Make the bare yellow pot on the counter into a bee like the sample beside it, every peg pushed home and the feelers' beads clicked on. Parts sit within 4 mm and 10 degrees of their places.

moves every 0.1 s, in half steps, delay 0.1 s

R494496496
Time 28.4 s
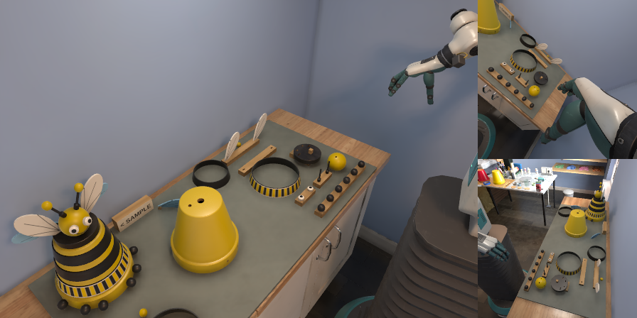C539 R635641496500600500413500550096t515488623i521606624m504606625r487607622l472604602e724616517

R494490496e497500504
R494474496e504476498
R496456495e511446490
R495446494e515426484
R492446493e517418481
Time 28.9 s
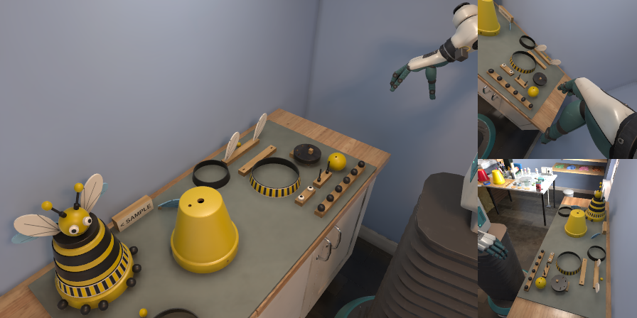C539 R635634497500600500413500550096t515488623i521606624m504606625r487607622l472604602e726606515

R490450494e508436489
R491462495e489480514
R492480497e480516527
Re483524521
hold
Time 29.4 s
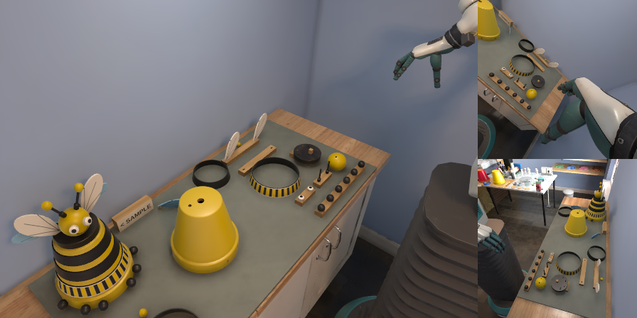C539 R635626496500600500413500550096t515488623i521606624m504606625r487607622l472604602e726598515

hold
hold
hold
B500502502
B502510511
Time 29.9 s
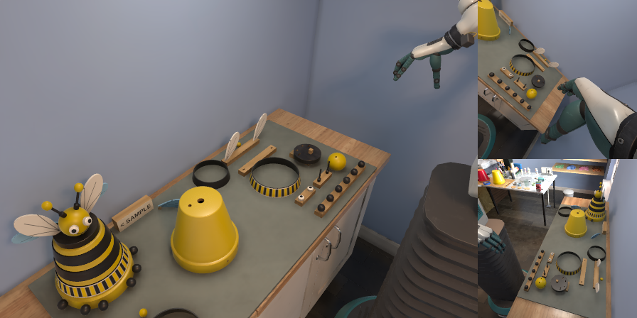C539 R635627496500600500413500550096t515488623i521606624m504606625r487607622l472604602e726598515

B504522523
R484494490 B505534535
B506544546
B507553556
B508559562
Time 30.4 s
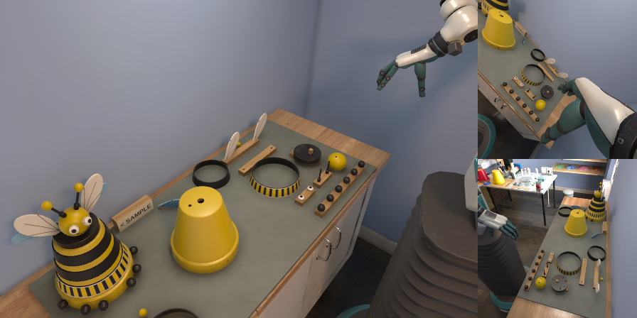C539 R611627476500600500407500537096t515488623i521606624m504606625r487607622l472604602e699596506

R487490491 B508562565
B508563567
B507562566
R501496497 B507559563
B507553556
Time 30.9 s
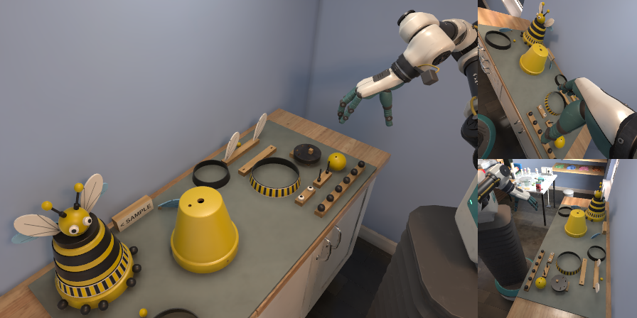C539 R576627432500600500401500513096t515488623i521606624m504606625r487607622l472604602e654597484

B506545547
B505534536
B503523525
B501511512
hold
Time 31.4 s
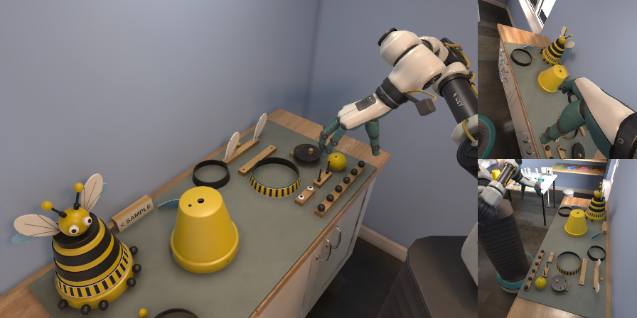C539 R563626406500600500400500501096t515488623i521606624m504606625r487607622l472604602e633600470

hold
R501498502
hold
hold
hold
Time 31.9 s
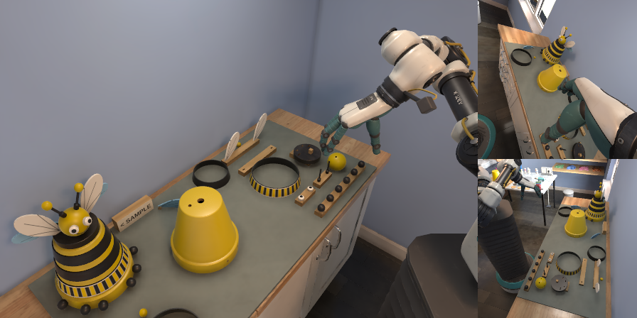C539 R564627409500600499400500501096t515488623i521606624m504606625r487607622l472604602e634599470

hold
hold
hold
hold
hold
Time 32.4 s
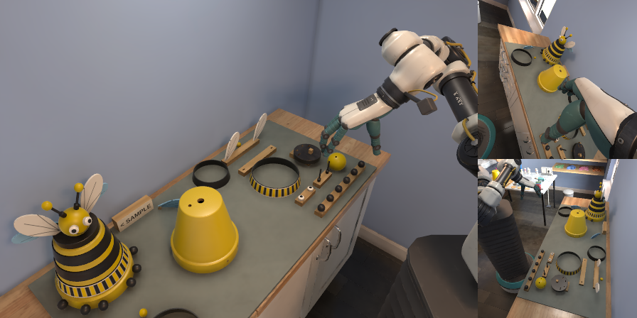C539 R564627409500600500400500501096t515488623i521606624m504606625r487607622l472604602e634599470

hold
hold
hold
hold
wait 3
Ri501500500r500492501l500499501
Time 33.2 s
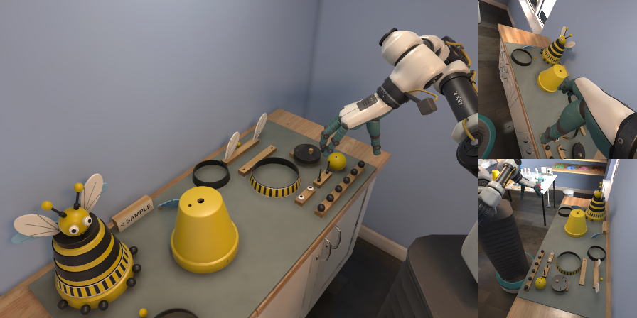C539 R564627408500600500400500501096t515488623i521606624m504606625r487607622l472604602e634599470

Ri502500500m501500500r500462496l502480507
Rm502500500r502437471l505448498
Ri502500500m502500500r502446450l507437471
Rr502472451l505458452
Rr501495472
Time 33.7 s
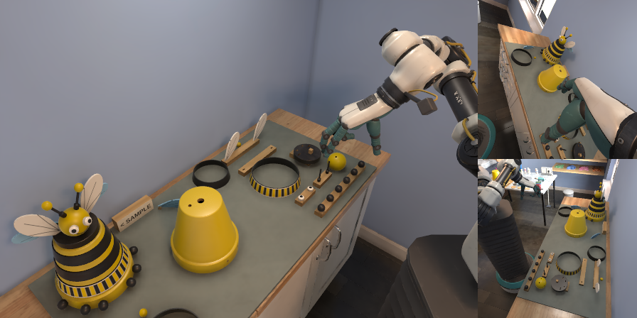C539 R564627408500600500400500501096t515488623i524605624m506606625r489540577l479538579e634599470

Rl500500482
Rr500501497
Rr500500498l501500498
R494496487497500499500r500500499
R491498480491502500500
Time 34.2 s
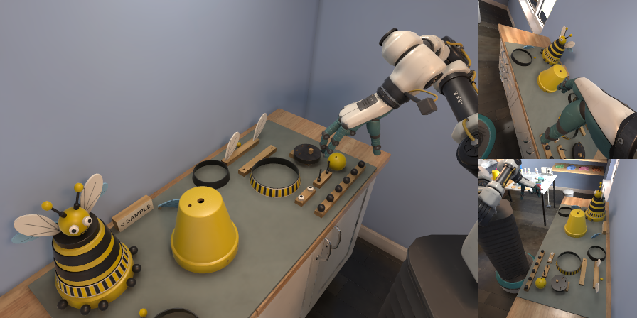C539 R564627408500600500400500501096t515488623i524605624m506606625r490540566l479539560e634599470

R487500473482502500500
R483500464475502499500
R475500457469504499500
R473500448461508497500
R474498437452508496500
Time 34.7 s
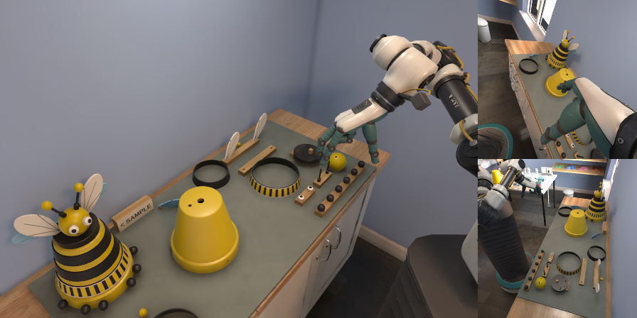C539 R560628399501597476400502504096t515488623i524605624m506606625r490540566l479539560e629604471

R470494432446510493500e466554503
R467488431439512489500e474544501
R466482430432516483500e476550500
R464476429424518481500e468572498
R460470435417520475500e468578493
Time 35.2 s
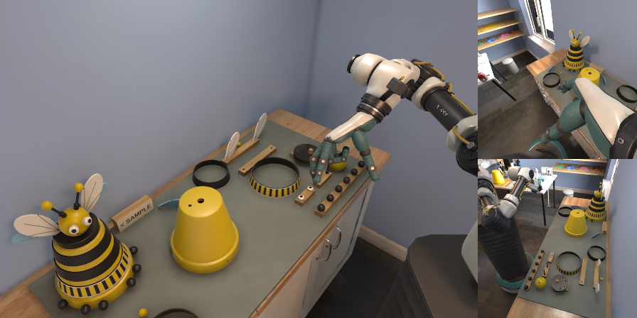C539 R553624382504569427402517511096t515488623i524605624m506606625r490540566l479539560e621618471

R455468444413522471500e474584488
R450464455408524464500
R444460471402526458500
R439462489397528451500
R434472509395530446500
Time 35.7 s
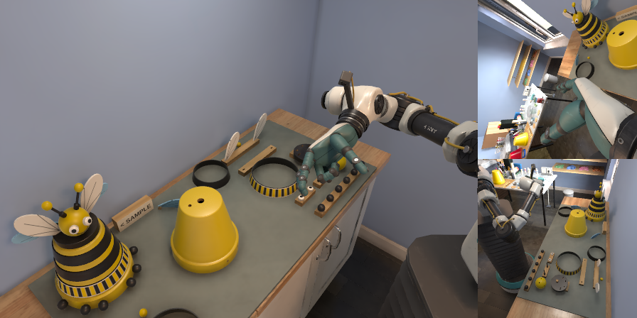C539 R542614372497501400414550504096t515488623i524605624m506606625r490540566l479539560e615637467

R428486530390530442500
R425502551387530439500
R423524572384530438500
R428550590381530437500
R434578602380532438500
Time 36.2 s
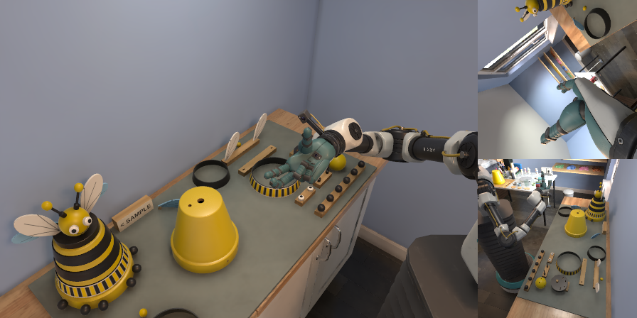C539 R522612387454430446443570457096t515488623i524605624m506606625r490540566l479539560e619660458

R445598613379534440500
R459606619379536447500
R473602624384536456500
R481588624391538466500e530522475
R487578621399538473500
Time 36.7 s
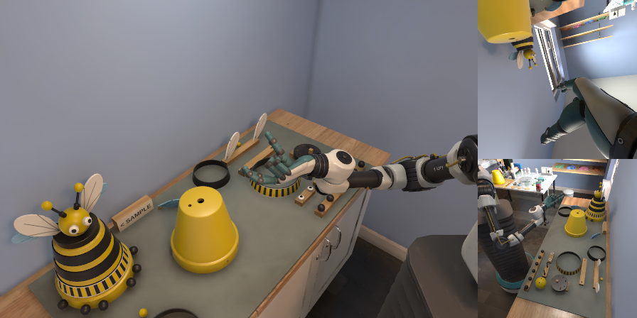C539 R510641425421458543446518418096t515488623i524605624m506606625r490540566l479539560e633679443

R496568617406540478500
R501564610410540483500
R510564599416542487500
R517562592422544490500
R523562582429544494500
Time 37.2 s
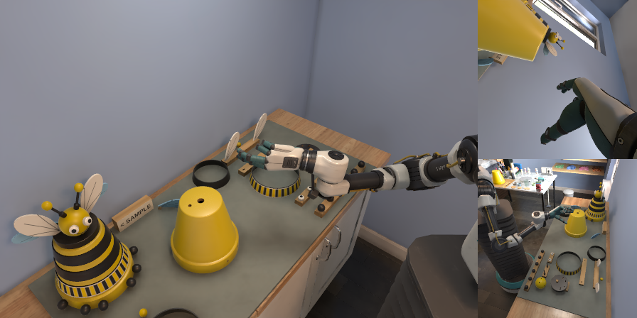C539 R511660452438513578422475443096t515488623i524605624m506606625r490540566l479539560e634677444

R528562573434544496500
R533560564441544497500
R535554554445544497500
R535548545453542498500
R536544538460542499500
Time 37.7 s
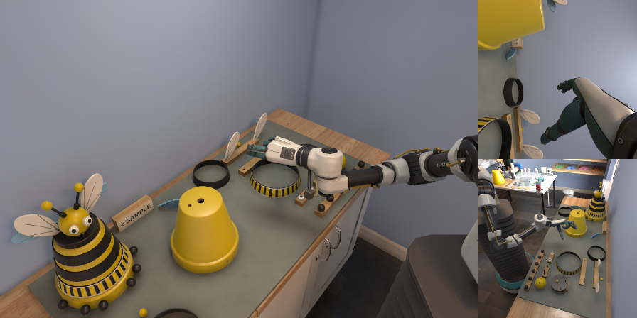C539 R522680471473562574409459500096t515488623i524605624m506606625r490540566l479539560e635673448

R536540534464538499500
R534536526469536499500
R532530520475532499500
R527524516479528499500
R523518511484522499500
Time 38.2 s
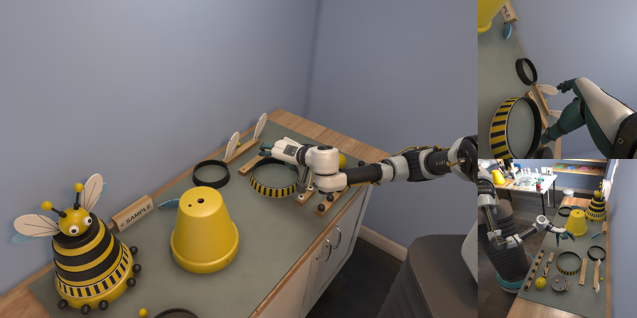C539 R532690477493580560414464537096t515488623i524605624m506606625r490540566l479539560e635672449

R518514509488516499500
R513510505493512499500
R507504501496508500500
hold
R499496498
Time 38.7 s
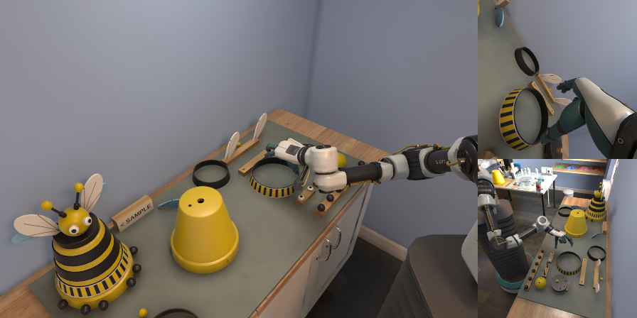C539 R535693479499584555419467548096t515488623i524605624m506606625r490540566l479539560e635671450

hold
hold
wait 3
R497496495
hold
hold
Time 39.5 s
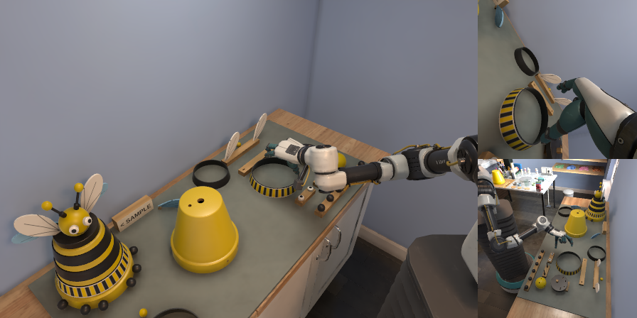C539 R535693478499584555418467548096t515488623i524605624m506606625r490540566l479539560e635671450

hold
Rt500501500m500499500
R501496497
hold
hold
hold
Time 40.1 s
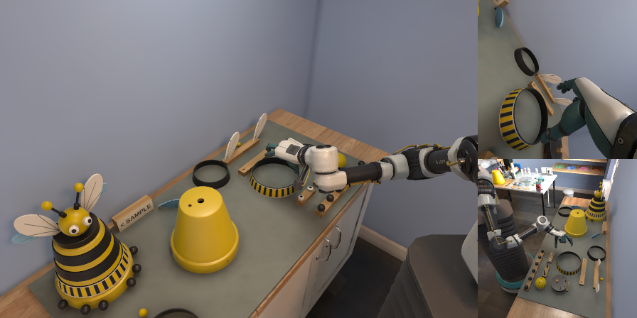C539 R535693478499584555418467548096t515489623i524605624m506606625r490540566l479539560e635671450

R508510494497502499500t500513501i500488501m500491500
R520526491493506499500t500516501i500485501m500488500
R534542488487510500500t500515501i500487500m500488500
R542550487485514501500t500513500i500489500m500488500
R546550485485514501500t500514500i500488500m500488500
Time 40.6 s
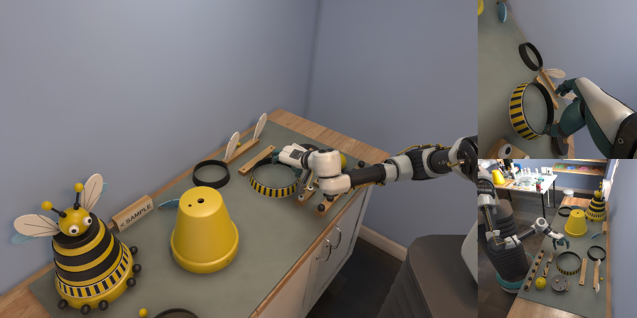C539 R540699477501587550421471554072t515505624i524590625m506593625r490540566l479539560e638671450

R542544487485514501500t500514500i500488500m500488500
R528534493488510499500t500512500i500488500m500488500
R515526499t500509500i500488500m500488500
R506516499497502499500t500507500i500495500m500488500
Rt500502500i500495500m500495500
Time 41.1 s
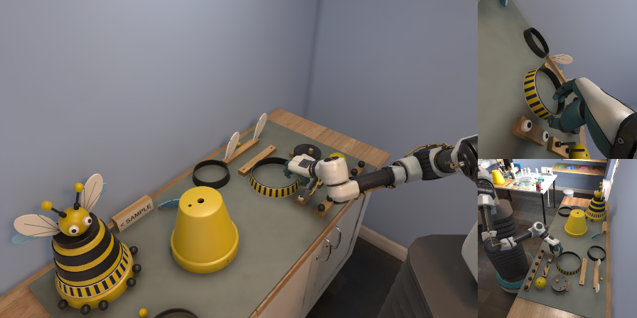C539 R548710475505591541426476563033t515524624i524570625m506572625r490540566l479539560e644670449

Rt500499500i500499500
Rt501509498i499493499m500496499r500500499l500500499
Rt500502500i500498500m500498500r501500500
Rt501510498i499494499m500494499r500500499l500500499
Rt500497501i500502501m500500501r500500501l500500501
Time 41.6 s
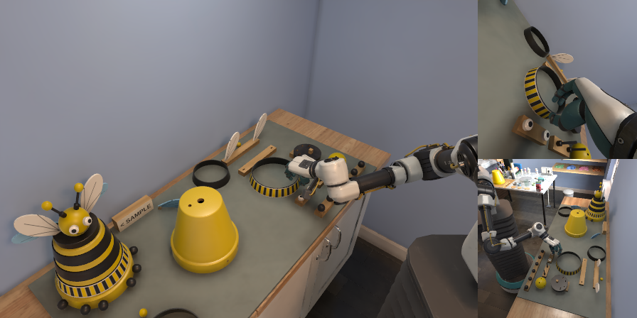C539 R548710475505591541426476563024t515528624i523566625m506568625r490540566l479539559e644670449

Ri500502500m500501500l500500501
hold
hold
hold
R501516506
R501532517501502502500
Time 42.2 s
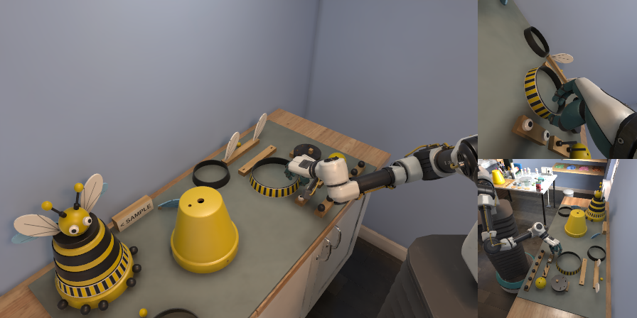C539 R548710475505591541426476563027t515526625i523568625m506568625r490540567l479539560e644670449

R502540519
R501534515
R502530513
R501526511
R500516504
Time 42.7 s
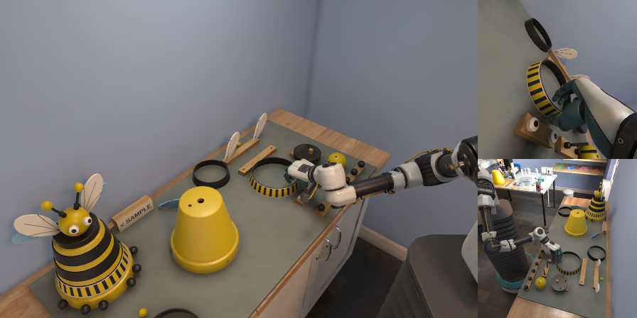C539 R549719479505591541427476564027t515526625i523568625m506568625r490540567l479539560e645673446

hold
hold
Rt500506500i500496500m500495500
hold
Rt500506500i500496500
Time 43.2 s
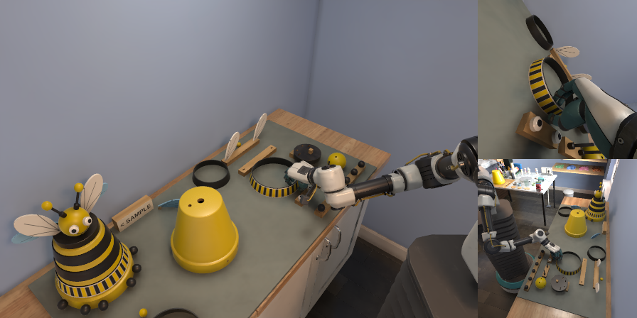C539 R549721480505591541427476564023t515529625i523566625m506566625r490540567l479539560e645674445

Rt500505500i500496500m500495500
Rt500505500i500496500
Rt500505500i500496500m500495500
Rt500505500i500495500m500495500
Rt499505500i500495500m500495500
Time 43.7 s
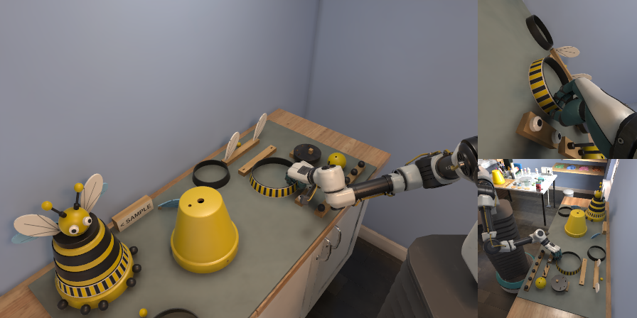C539 R549721480505591541427476564007t516537625i523559625m506558625r490540567l479539560e645674445

Rt499505500i500495500m500495500
Rt500500499i500495500m500500499
Ri500495500
Rt500505499i500499500m500497499r500500499l500500499
Rt501512497i499498498m500494498r500500498l500500498
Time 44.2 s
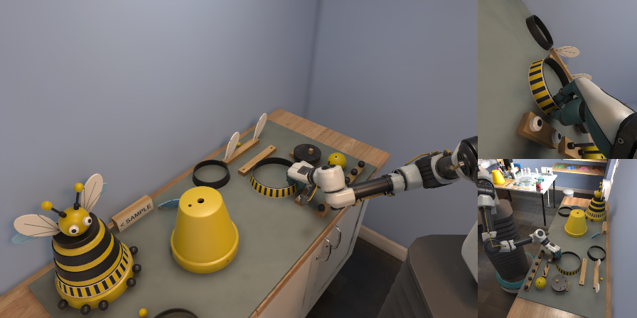C539 R549721480505591541427476564004t515537625i524554626m506558625r490540567l479539560e645674445

Rt501518495i499496498m500492498r500500497l501500497
Rt502518494i498494497m499491496r500500497
Rt502516494r500500497l501501497
Rt502514495i498492497r500500497
Ri499493497m500490495r500500497l501500498
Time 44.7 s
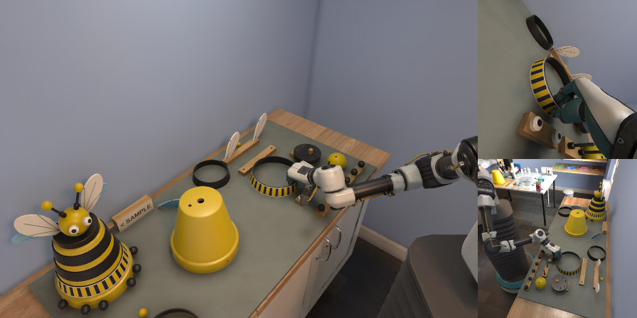C539 R549721480505591541427476564000t515541625i523555625m506557626r490540562l479540556e645674445

Rr500500497l500500498
hold
R499486498r500501497l500500498
R499466498
R497450499l500501498
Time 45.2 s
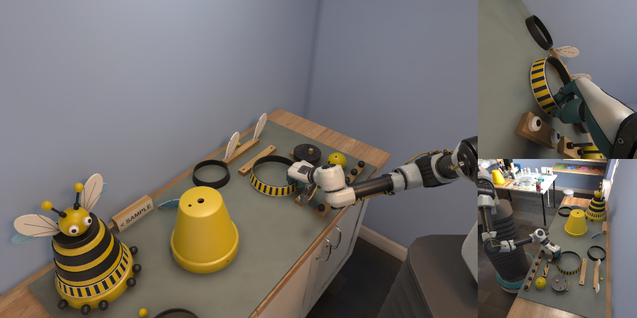C539 R549719480505591541427476564000t515541625i524555625m507556626r490541558l479540553e645672447

R495442498
R483438488499496498500r499501499
R462432476496490497500
R441428464493484499500l500501499
R430426456494480501500r500501499
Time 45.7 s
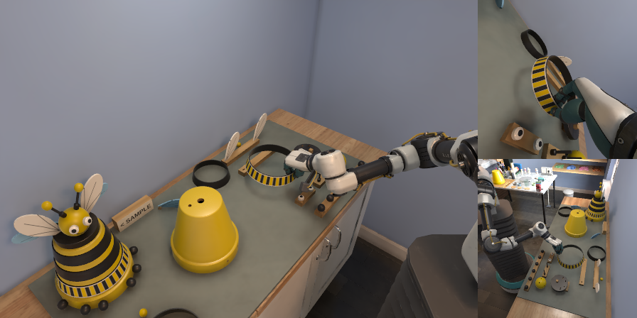C539 R543703477503592539423478560000t515541625i524555625m507556625r490541557l478541552e640663456

R428424452495478503500
R433420448495476503500
R440414449496472502500
R448410447497470504500
R456408445498470505500
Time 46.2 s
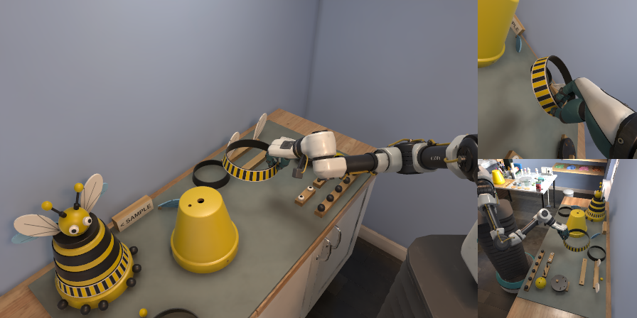C539 R526683464494594534412479542000t515541625i524555625m507556625r490542556l478542551e626668453

R461408441499468503500
R461412437501464502500
R458418431501462502500
R455434424503462501500
R448450418503462501500
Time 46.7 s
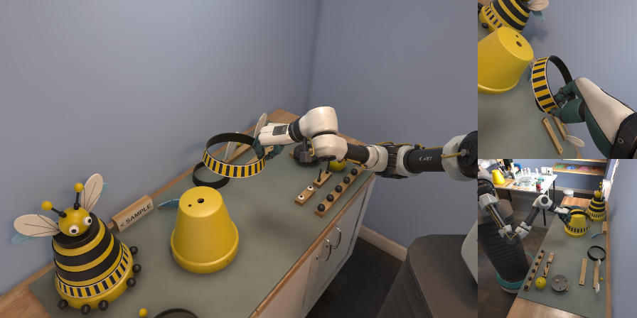C539 R517664451483594531404477516000t515541625i524555625m507556625r490542556l478542551e613670449

R439474414504462500500
R435498414506464499500
R438522421507466501500
R448542438505472502500
R466548461504480503500
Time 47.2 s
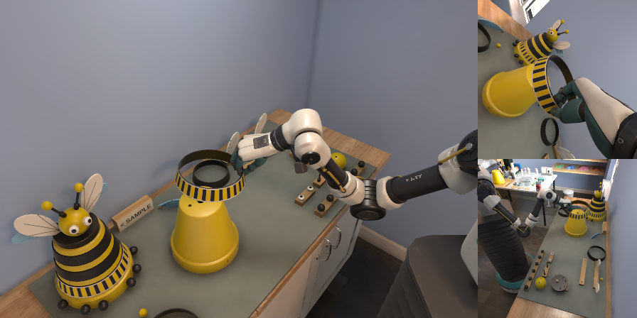C539 R501663430474592528404478484000t515541625i524555625m507556625r490542556l478542551e590681421

R483542477504486503500
R495526489502492504500t501514495i499494498m499490495r500501500
hold
R501500497
hold
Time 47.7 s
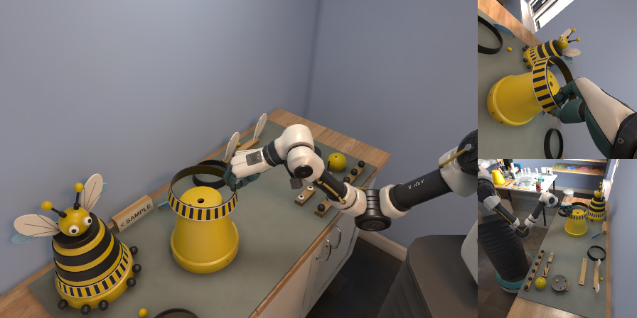C539 R497671426470591527406476476000t515541625i524555625m507556625r490543556l478542551e591685415

hold
hold
hold
R504494498
R505494497
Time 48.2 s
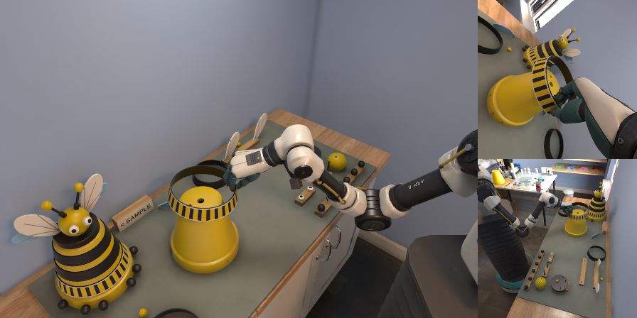C539 R497671426470591527406476476000t515541625i524555625m507556625r490543556l478542551e591685415

hold
hold
hold
hold
hold
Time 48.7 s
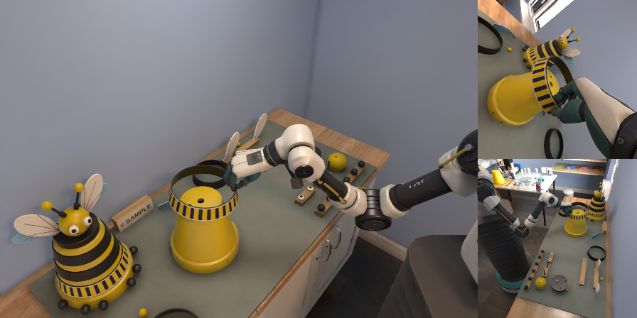C539 R497671426470591527406476476000t515541625i524555625m507556625r490543556l478542551e592685415

hold
R495496494504500494500
R488498488507500488500
R486502485507500486500
R489512485505500487500
R498524492503500492500i499495498m498489494
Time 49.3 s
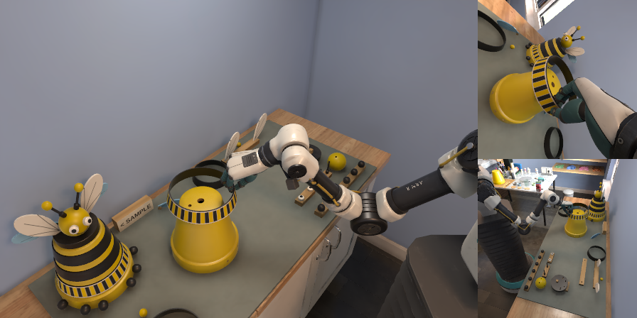C539 R495672425477593530404485475000t515541625i524555625m507556625r490543556l478542551e585683408

R507532497
R513538500
R513540500500500500500
R511540499
R511540499
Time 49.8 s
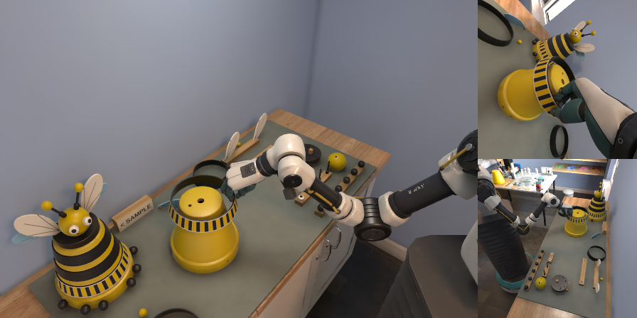C539 R496681425480593531404488475000t515541625i524555625m506555625r490543556l478542551e591687407

R511536499
R511532499
R508518498
hold
R501496497
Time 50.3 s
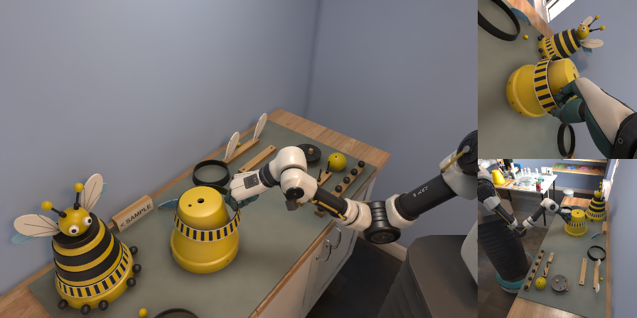C539 R498690425480593531404488475000t515541625i524555625m506555625r490543556l478542551e596689408

hold
hold
hold
Rt500510496i499495498m500493496
R502494499t500503499i500498500m500497499
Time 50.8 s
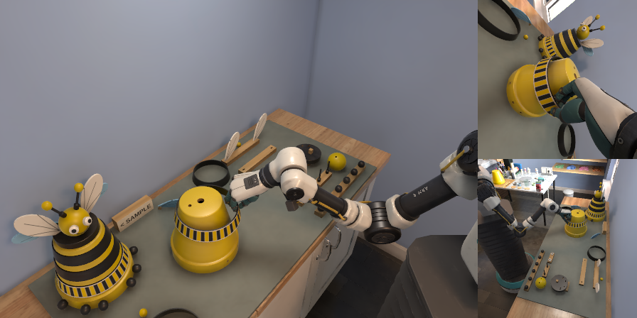C539 R498690425480593531404488475000t515541625i524555625m506555625r490543556l478542551e596689408

R504492498t500499500i500501500m500501500
R503490496t500497500i500504500m499503500
R498480496t500496500i500506500m500505500
R496466497t500492500i500507500m500507500r500498503l500499504
R496458497t500494500i500503500r500497504l500499503
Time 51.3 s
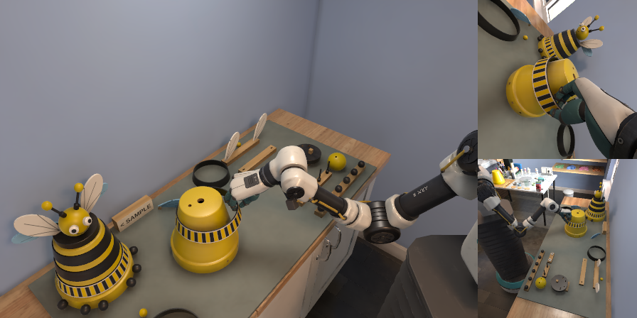C539 R498688425480593531404487475006t515537625i524558625m506559625r490543556l478542551e595689408

R496458495m500501500r500498506l501498506
R498460496t500499500i499499500l500499503
R501464497m500498500r500500503l500500503
R501476497r500500502l500500502
Rr500500502
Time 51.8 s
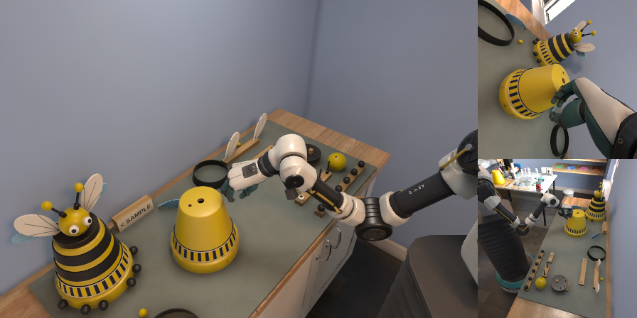C539 R497678425480593531404488475015t515532625i524561625m506562625r490540563l478540557e589685408

Rr500500502
Rr500500502l501500501
hold
hold
R512496479495496498500t500494500i500507500m500506500
R521494457490492498500
